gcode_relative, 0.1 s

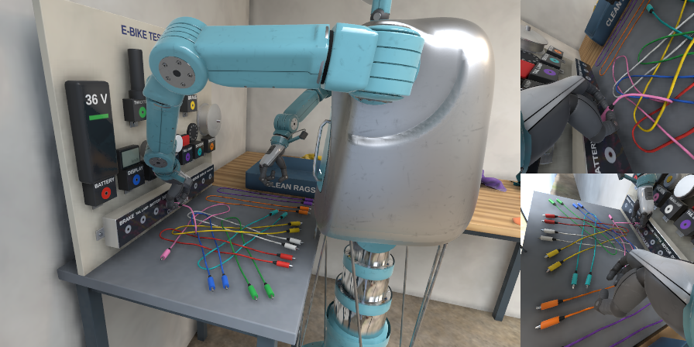R 302 -197 87, -30 7 -95, 67 73 -16, 12, tips 17 28 106, 18 66 108, 6 43 74. L 541 45 67, 25 0 -97, -2 100 0, 1, tips 20 -36 106, 19 -57 108, 6 -46 63. Base. Camera 92 738 429, 26 -92 -30, -96 -29 4

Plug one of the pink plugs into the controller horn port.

T1 G91 G1 X0.0 Y0.0 Z0.0 A0.0 B0.0 C0.0 S12.6
T2 G91 G1 X0.3 Y0.6 Z-0.2 A0.0 B0.0 C0.0 S0.0
